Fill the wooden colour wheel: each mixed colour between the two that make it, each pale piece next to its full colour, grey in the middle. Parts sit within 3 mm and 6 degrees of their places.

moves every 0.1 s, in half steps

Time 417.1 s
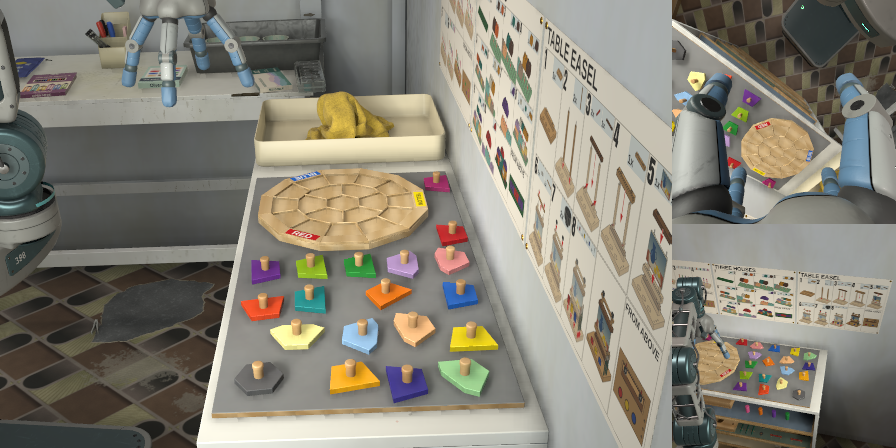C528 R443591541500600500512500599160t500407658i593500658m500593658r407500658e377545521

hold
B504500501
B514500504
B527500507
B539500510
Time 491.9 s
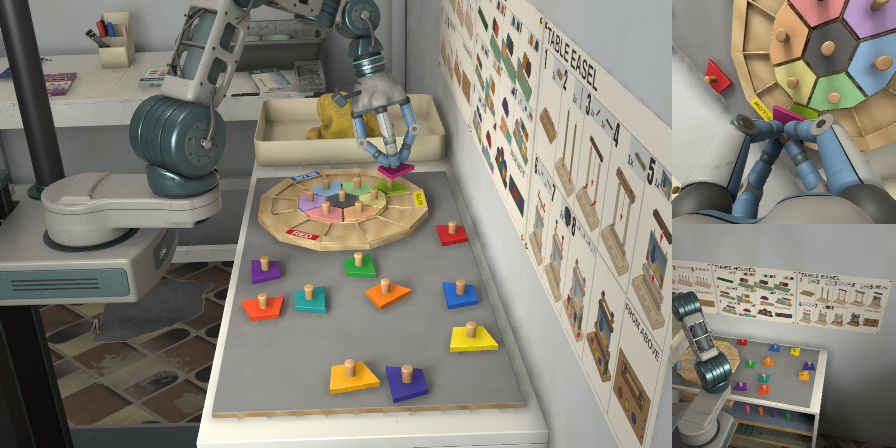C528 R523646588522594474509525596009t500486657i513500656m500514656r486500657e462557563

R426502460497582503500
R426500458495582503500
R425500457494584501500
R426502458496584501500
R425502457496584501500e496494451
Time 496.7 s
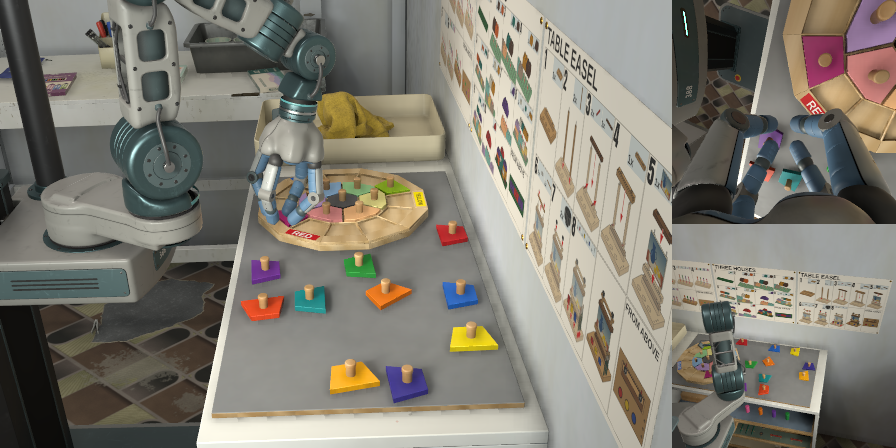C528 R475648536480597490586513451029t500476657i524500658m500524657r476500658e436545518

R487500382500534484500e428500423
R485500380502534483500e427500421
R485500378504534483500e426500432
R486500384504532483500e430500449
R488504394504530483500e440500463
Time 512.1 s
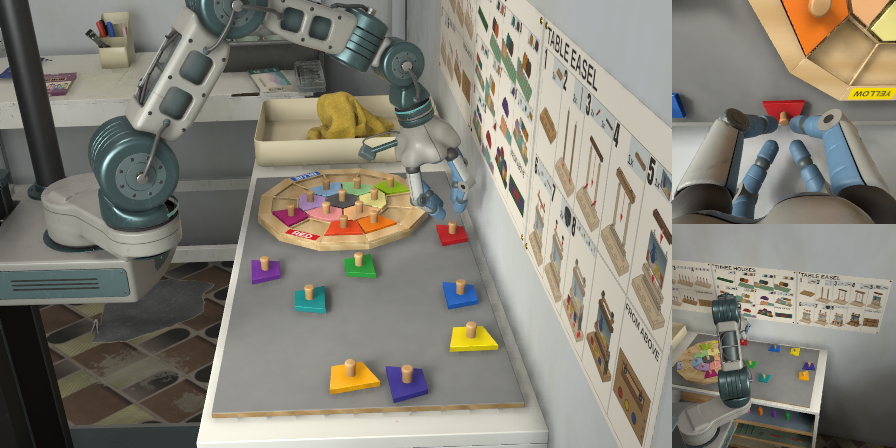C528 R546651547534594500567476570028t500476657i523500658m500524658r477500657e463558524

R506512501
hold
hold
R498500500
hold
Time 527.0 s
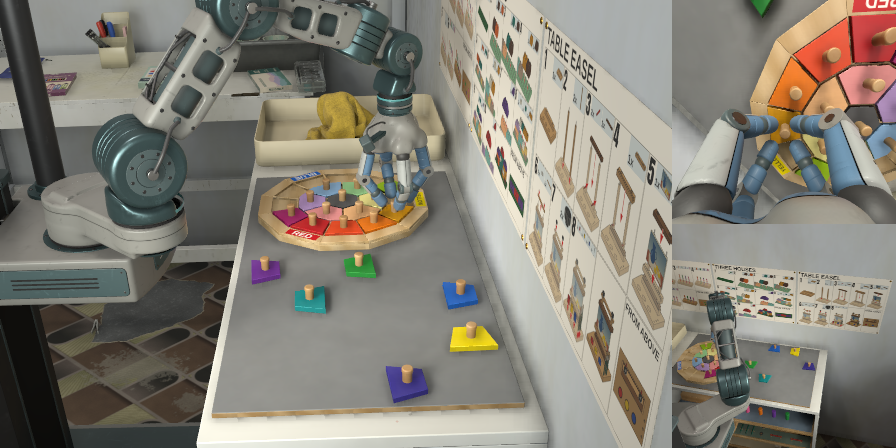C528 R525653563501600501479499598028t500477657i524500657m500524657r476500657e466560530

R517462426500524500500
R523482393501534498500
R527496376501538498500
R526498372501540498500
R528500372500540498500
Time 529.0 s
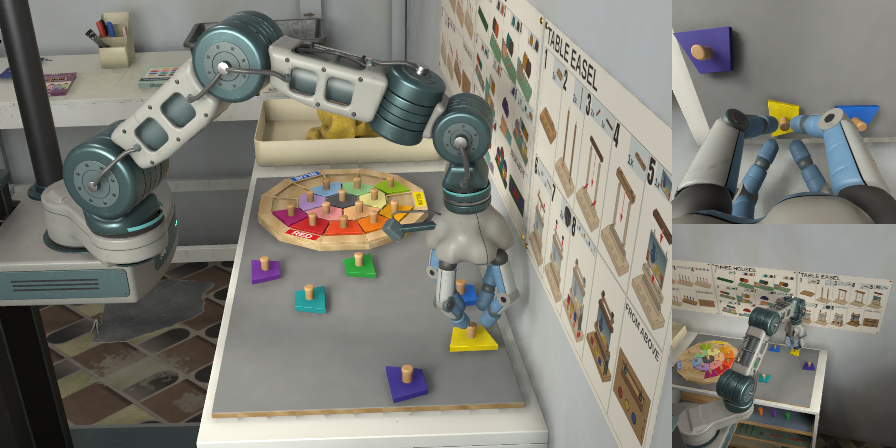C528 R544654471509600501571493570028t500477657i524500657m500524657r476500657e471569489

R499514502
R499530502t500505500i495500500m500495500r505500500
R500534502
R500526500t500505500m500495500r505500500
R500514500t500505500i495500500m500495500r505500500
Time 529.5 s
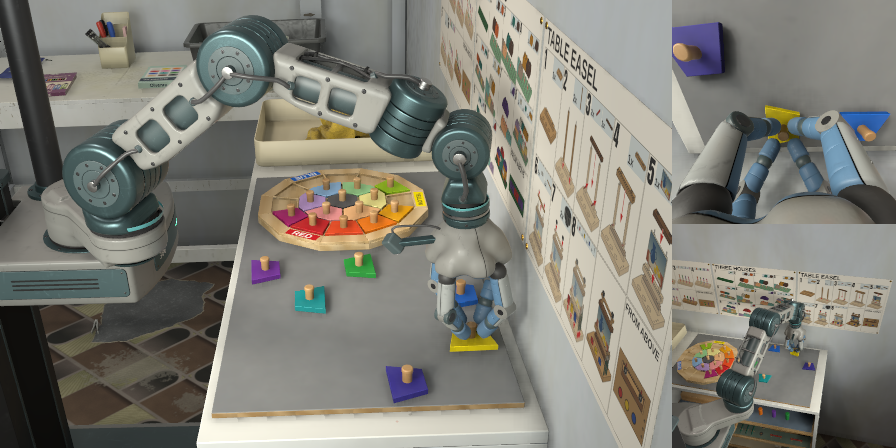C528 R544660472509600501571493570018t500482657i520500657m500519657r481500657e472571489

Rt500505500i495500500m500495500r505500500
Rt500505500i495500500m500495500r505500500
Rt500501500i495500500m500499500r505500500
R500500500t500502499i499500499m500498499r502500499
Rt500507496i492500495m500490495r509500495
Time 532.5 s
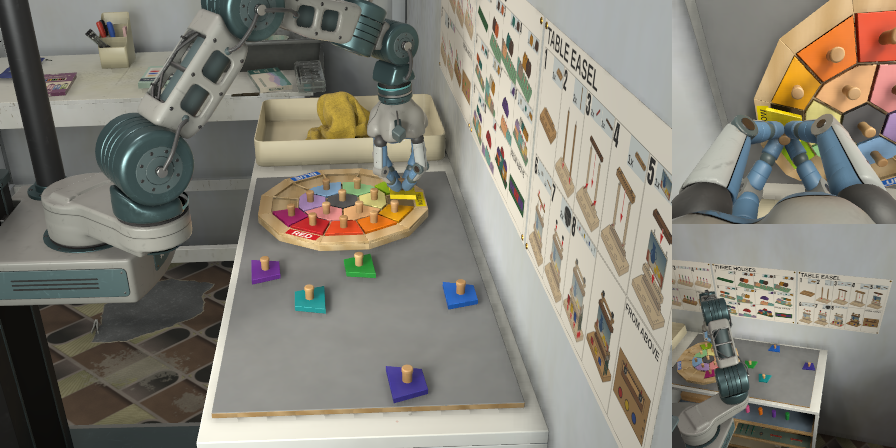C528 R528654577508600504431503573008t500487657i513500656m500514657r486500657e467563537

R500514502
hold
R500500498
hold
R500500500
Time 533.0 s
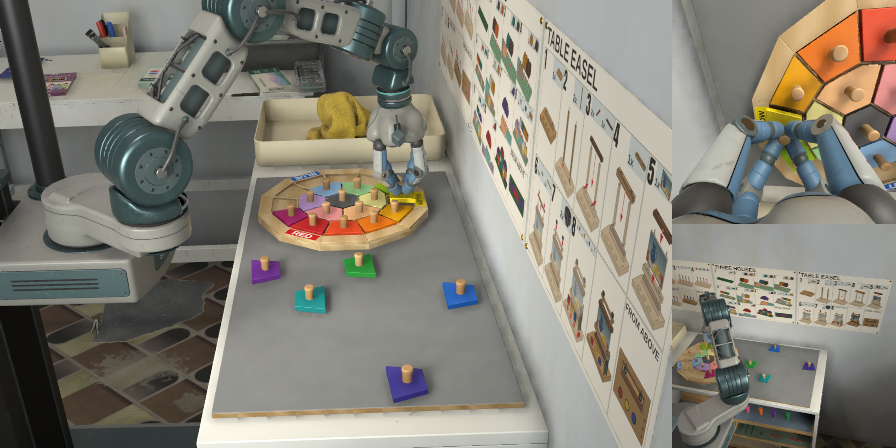C528 R528655577508600504432502573008t500487657i513500656m500514657r486500657e467564537

R500506500502494500500
R500510498504490499500
R493510498504492501500
R491506498503498503500
R496504501500500508500
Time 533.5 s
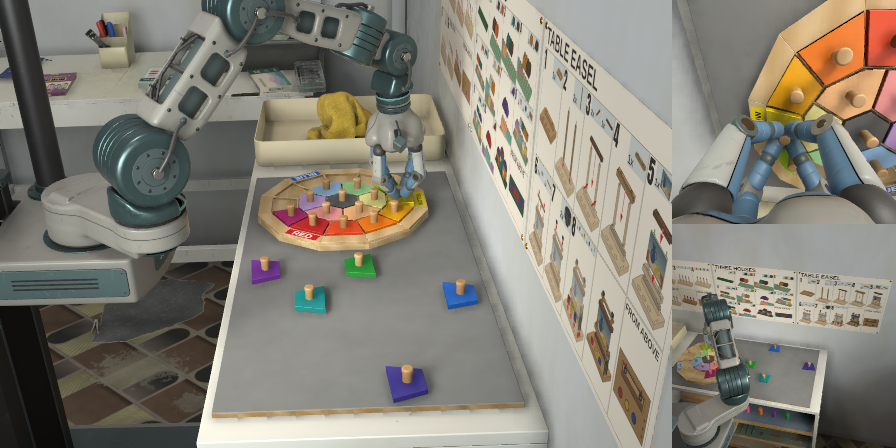C528 R527657577506600507428500570008t500487657i513500656m500514657r486500657e468564536

R502504500498500511500
R502506501498500511500
R502504500500500508500
hold
R500502500
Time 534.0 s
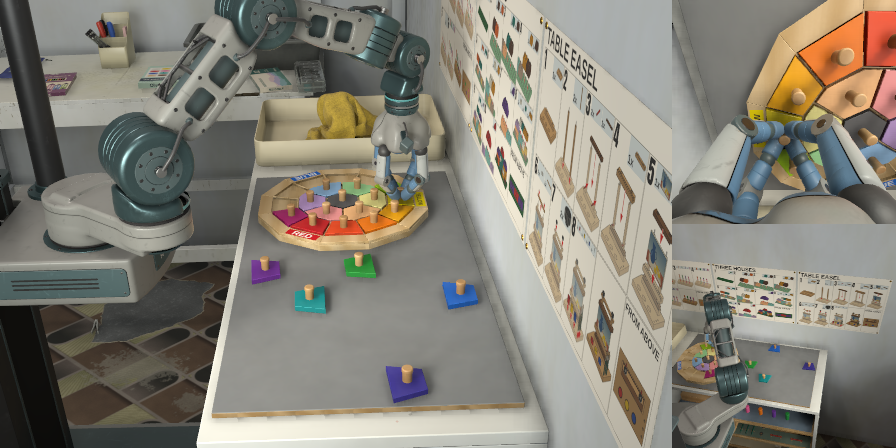C528 R528658577500600506428495570008t500487657i513500656m500514657r486500657e472566537

hold
hold
R500500500t500506497i490500495m500489495r510500495
R500498500t500499500i499500500m500499500r500500499
R500498500500500502500t500498500i502500500m500502500r498500500
Rt500496500i504500500m500504500r496500500
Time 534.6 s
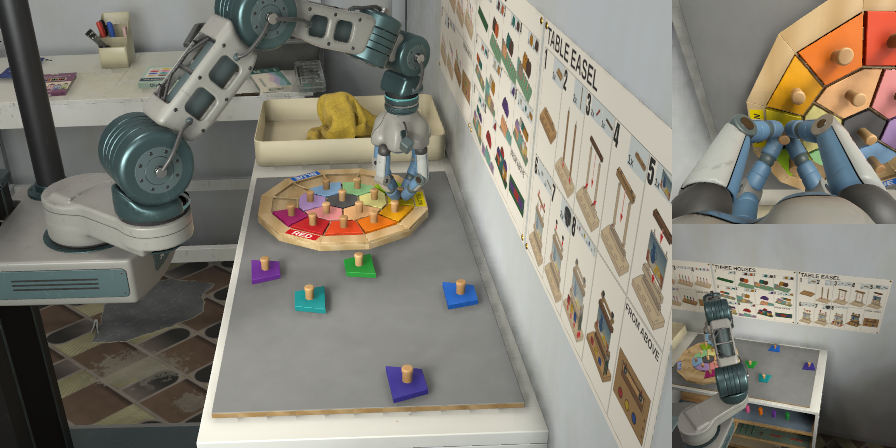C528 R528657577499600506428495570011t500485657i515500657m500516658r484500657e472566537

Rt500492500i508500500m500508500r493500500
Rt500491500i509500500m500508500r492500500
Rt500494500i505500500m500505500r495500500
R500498500
R500488500
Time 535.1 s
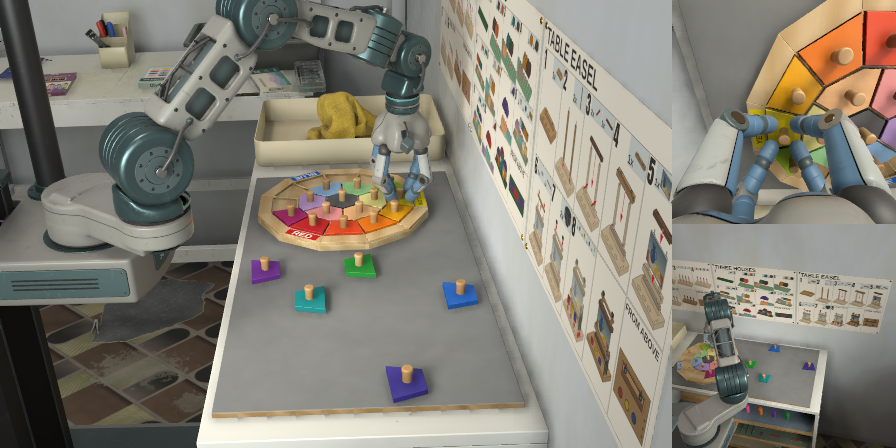C528 R528658577499600507428495570028t500476657i523500657m500523657r477500657e472566537

R500478498
R504462483500508498500
R507452463500520498500
R515462426500540498500
R522482396500556498500
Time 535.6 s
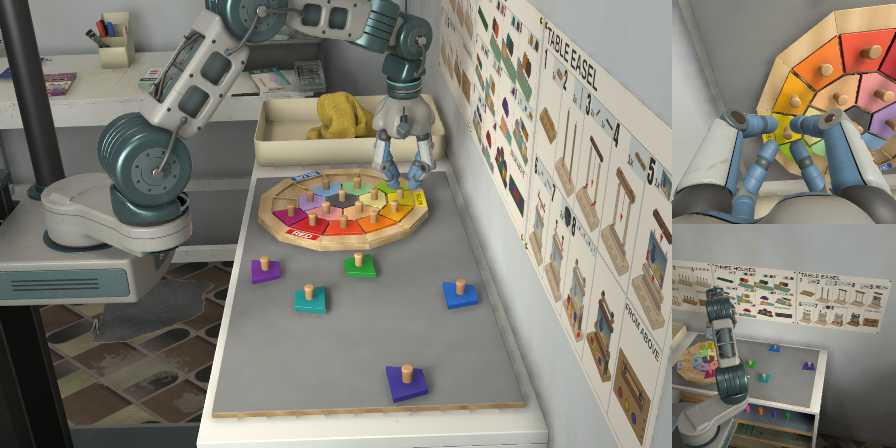C528 R529648570501600506440496580028t500476657i523500657m500524657r477500657e469562531

R528494378501564498500
R527498374501568498500
R527500374501568496500
R525500374501568496500
R527500374501568496500
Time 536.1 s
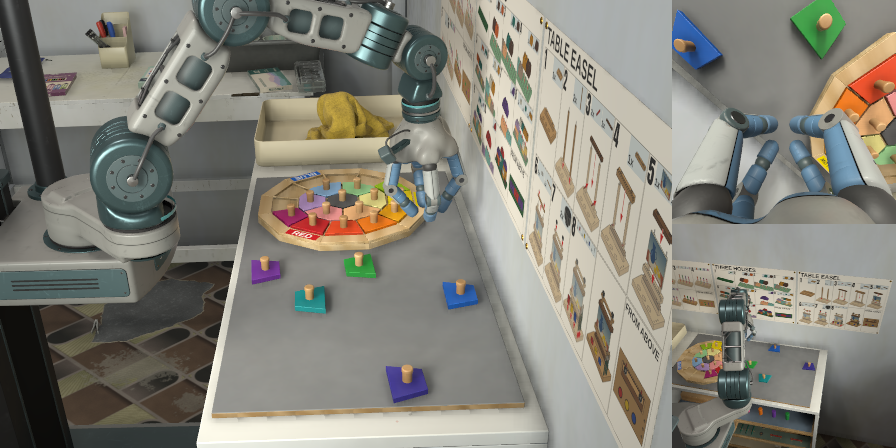C528 R536648537508600505496495600028t500476657i523500657m500524657r477500657e465559516

R527500374501568496500e498508449
R527502376503566495500
R524502381503564495500
R521510402503554497500
R517520426501540498500
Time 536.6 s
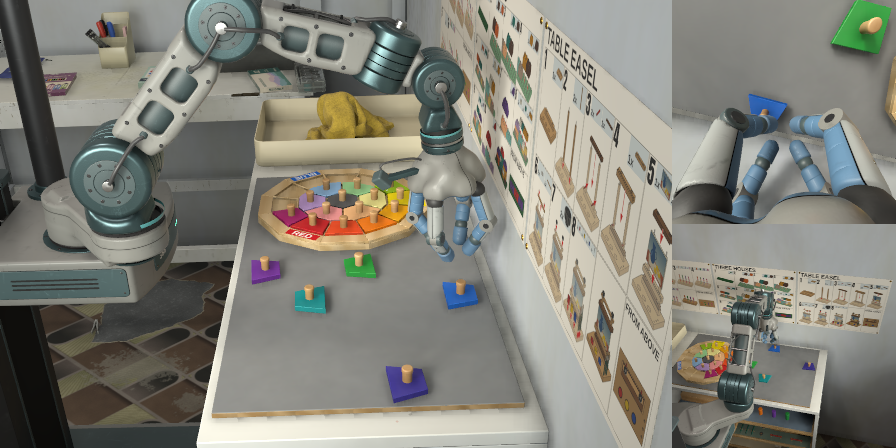C528 R543649506513599501552492585028t500476657i523500657m500524657r477500657e466561504

R509526454500524498500
R503522481500510498500
R500514498
R500504500500500500500
R500500500
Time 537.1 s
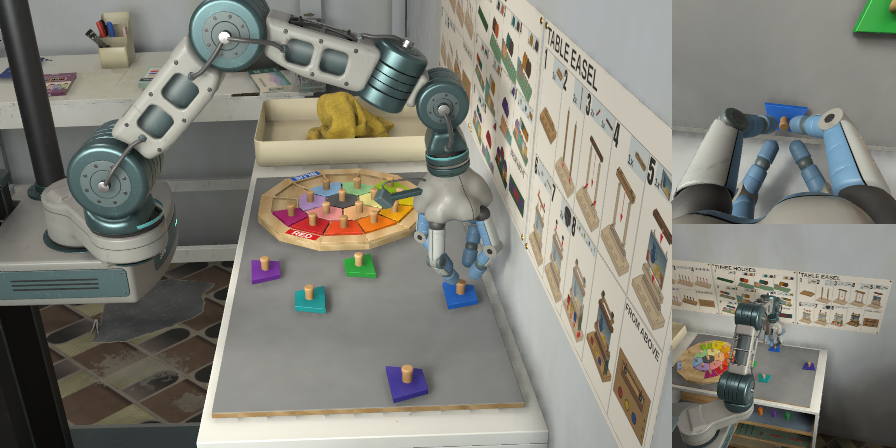C528 R544653499514599500561491579028t500476657i523500657m500524657r477500657e467563502

hold
R500502502
R502516501
R502532501500502498500t500504500i496500500m500495500r504500500
R502534500
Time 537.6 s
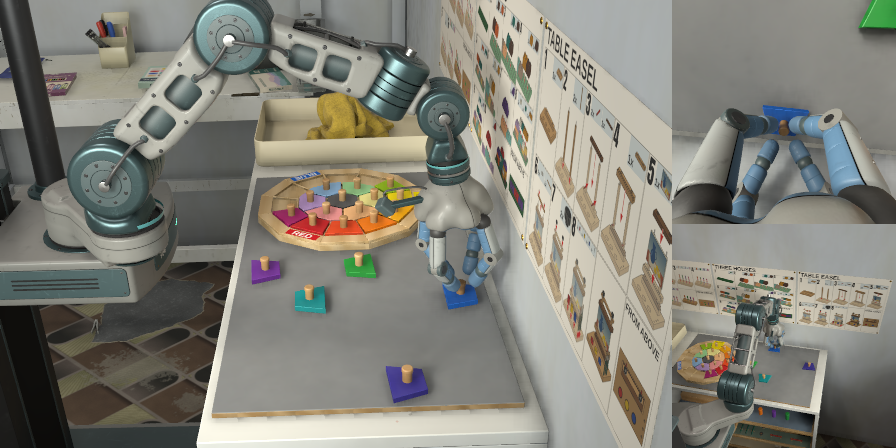C528 R544658500514599500561491578024t500478657i521500657m500522657r478500657e469564502

R500528500m500495500
R500516500t500504500i496500500m500495500r504500500
Rm500495500r504500500
Rt500504501i497500501m500495500r504500501
Rt500504501i496500501m500495500r504500501
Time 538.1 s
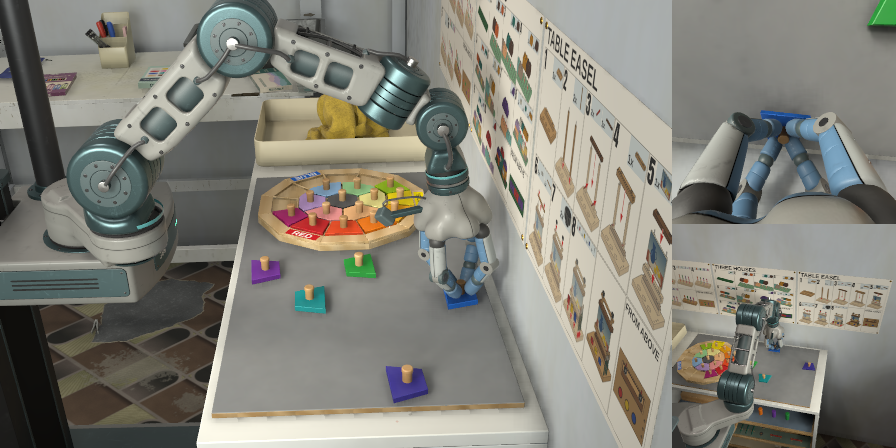C528 R544660500515599500561491578013t500484658i516500657m500515658r484500658e470565502

Rt500504500m500500499r505500500
Rt500500499i495500500m500500499r500500499
R500500500t500504497i494500497m500492496r507500496
R500490500t500510495i487500493m500483492r515500492
R500476500t500513494i483500490m500479490r521500489
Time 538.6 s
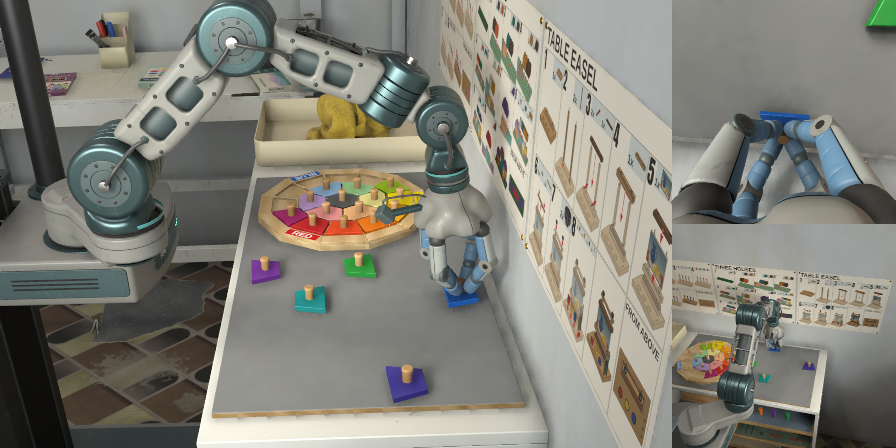C528 R544659499514599500562491578009t500486657i513500657m500514657r485500657e469565502

R496454509500502500500t500510495i487500492m500484492r516500491
R487440522500506502500i487500492r516500492
R470444553502516501500
R453462584505524503500t500510495i486500492m500483491r517500491
R441480605505530503500t500511494i484500490m500481489r519500489
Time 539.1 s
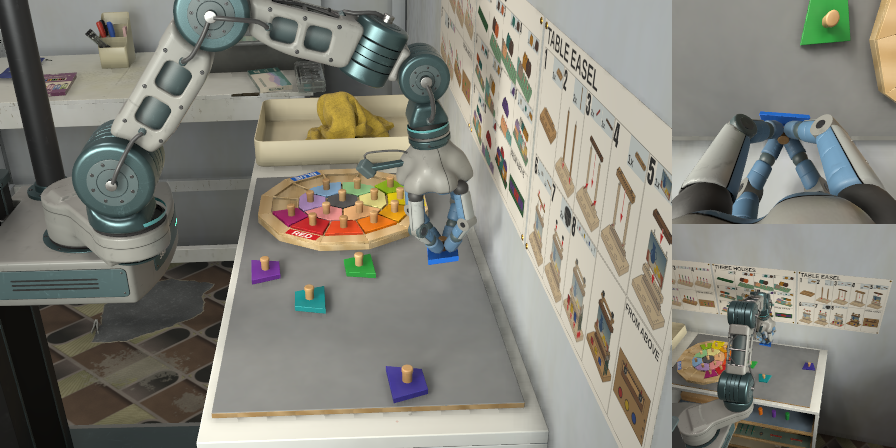C528 R537647513514599500571490569008t500486657i513500657m500514658r486500658e462558506

R437494612503532505500t500513494i482500489m500479488r521500488e462478538
R433500613503534505500t500513493i481500488m500478487r522500487
R433500611505534505500i481500489
R435500615506532507500
R437500612506532507500
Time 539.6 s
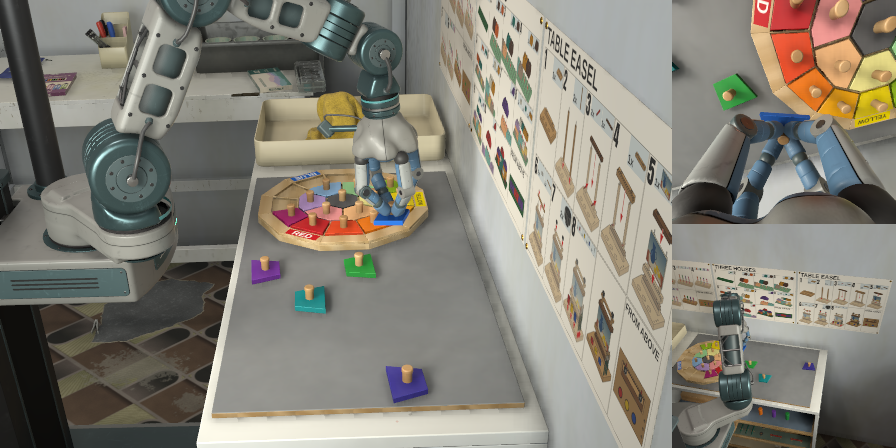C528 R520647543510600500589491544008t500486657i513500657m500513657r486500657e453552517

R435500613504532507500
R435500613504534507500
R435500613504534507500
R435500613504532507500
R435500613504532507500
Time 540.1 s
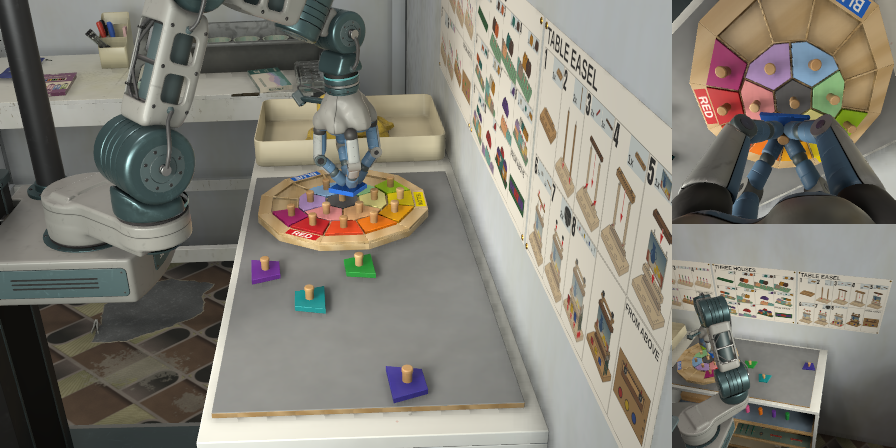C528 R503646573505600501599495515008t500486657i513500657m500513657r486500657e450550528

R437500612504534507500
R436502610504532507500
R439506604504530507500e504514550
R453522584503524505500
R469538557503518503500
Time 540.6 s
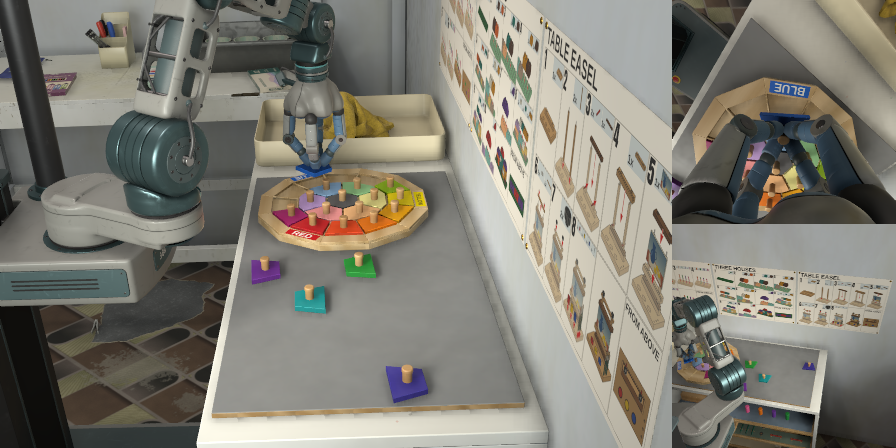C528 R488650598500600502599500489008t500486657i513500657m500513657r486500657e451553542

R483538531
R492530510500504502500
R498514500
R502506500t500508496i487500493m499484491r515500491
R502500500502500500500m499484491
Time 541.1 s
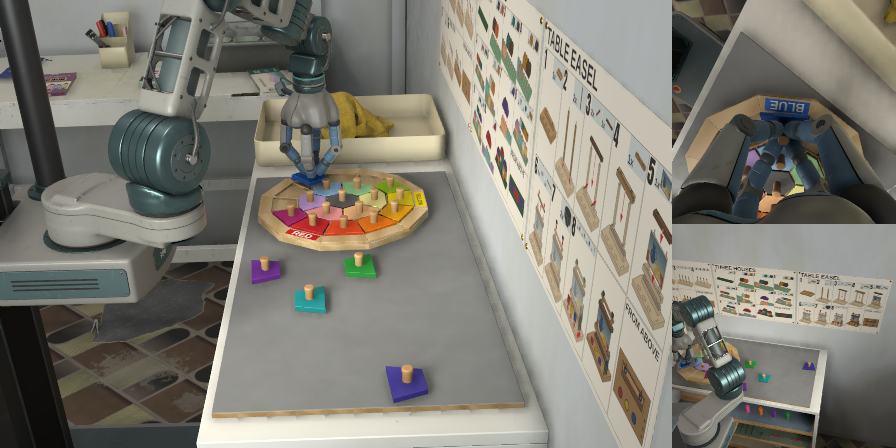C528 R487655601499600503599501486008t500486657i513500657m500513657r486500657e453555546

Rm499484492r515500492
Rm499484492
R500500500m499484491
R502506500498502499500
R502510500498506499500
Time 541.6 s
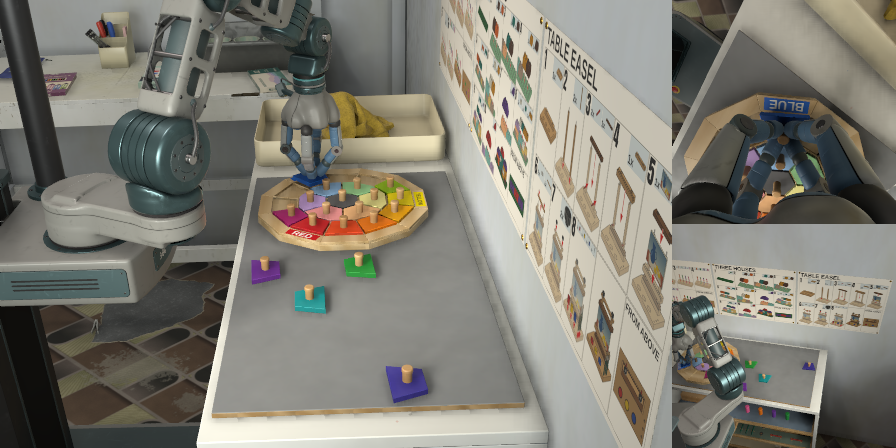C528 R487656601500600502599501485008t500486657i513500657m500513658r486500657e453555546

R503510497498506499500m499484491
R504506493498502499500m499484491
R503504495493500496500m499484491
R500504502490500494500m499484491
R497506505490500494500m499484491
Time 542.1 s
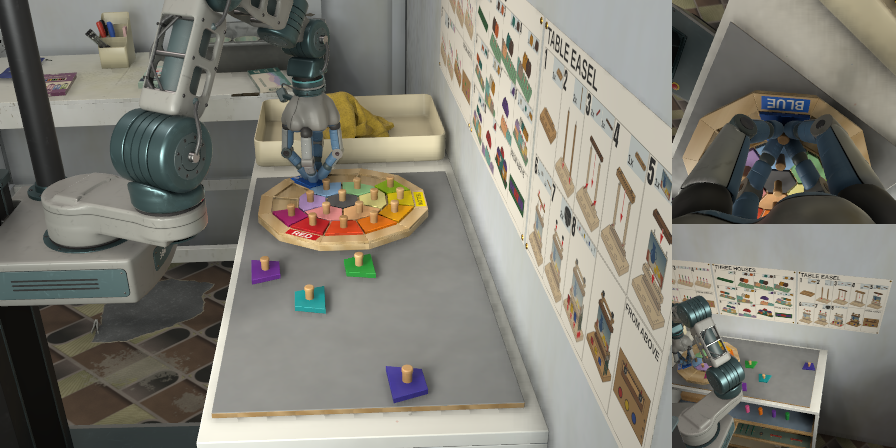C528 R488657600503600497599497483008t500486657i513500657m500513658r486500657e453555549

R497504503493500496500m499484491
R498502500495500497500m499484491
R500502500m498484491
Rm498484491
Rt500510496i485500492m498482490r518500491
Rt500508496i488500493m499486492r514500492
R500500500t500503499i496500498m500495498r505500498
Rt500499500i501500500m500501500r499500500
R500500500t500497500i503500500m500503500r497500500
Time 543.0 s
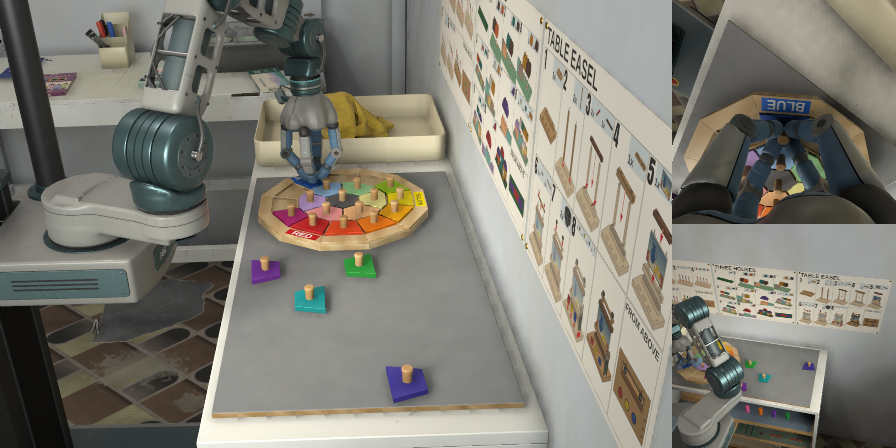C528 R487658601504600494598495483011t500485657i515500657m500515658r484500658e453556551

Rt500495500i505500500m500505500r495500500
Rt500491500i509500500m500510499r492500499
Rt500490500i507500500m500508499
Rt500491500r496500500
R500498500m500501500
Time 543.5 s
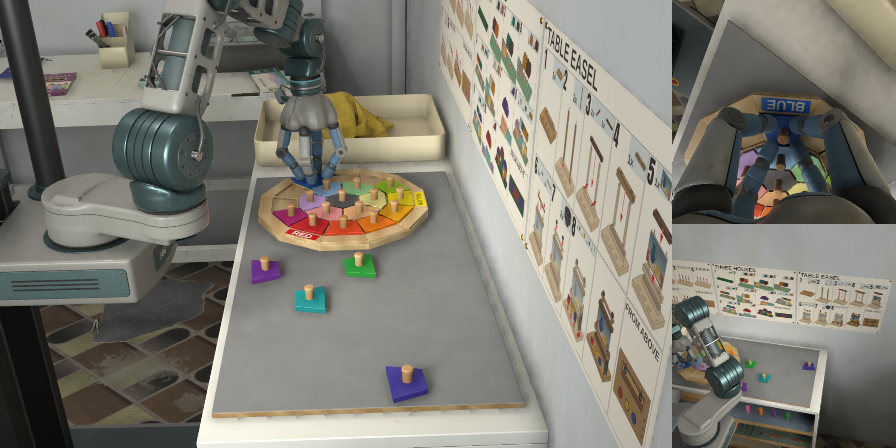C528 R487658601504600494598495483031t500474657i523500657m500524657r477500657e452556551

R500488500t500499501
R501476498t500503499i495500498m500495498r505500498
R504462483t500509497i488500495m500488495r512500495
R509454463t500501500i499500500m500498500r502500500
R519464425502500501500t500503499i495500498m500495498r505500498
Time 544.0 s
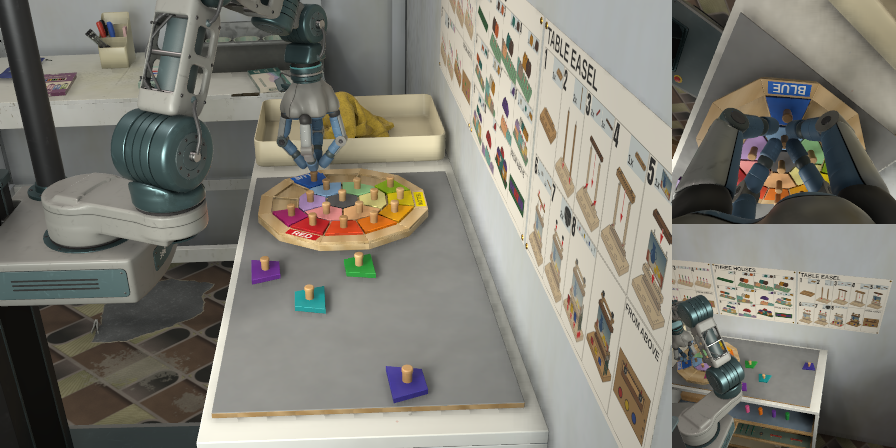C528 R489649595505600495599495484021t500477656i517500655m500517655r483500655e451553546

R530482394t500497501i504500502m500504502r496500502
R534494376502498501500t500499501i506500502m500506502r494500502
R533498375503498503500t500499502i507500503
R533500373
R533500373501498504500m500502501
